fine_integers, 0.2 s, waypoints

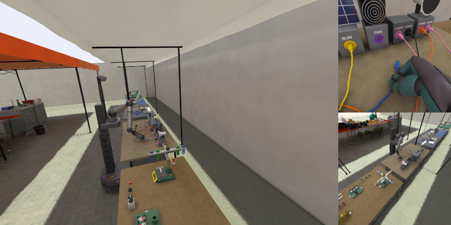R 438 -292 17, 40 38 -83, 69 -72 0, 0, tips 15 43 125, 20 51 126, 6 44 64, -10 42 57, -22 42 51. Base. Camera 266 -2136 882, 28 92 -27, 95 -31 -5
43810,-29167,1738,-26117,-10541,-7912,0,1453,4333,12480,2016,5135,12583,649,4413,6435,-1011,4195,5676,-2222,4153,5145,0,0,0

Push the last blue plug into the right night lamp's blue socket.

43824,-29151,1744,-26115,-10541,-7914,1098,1543,2693,12479,1587,6802,12620,649,4268,7297,-1017,4041,6502,-2110,4013,5583,-20,47,1
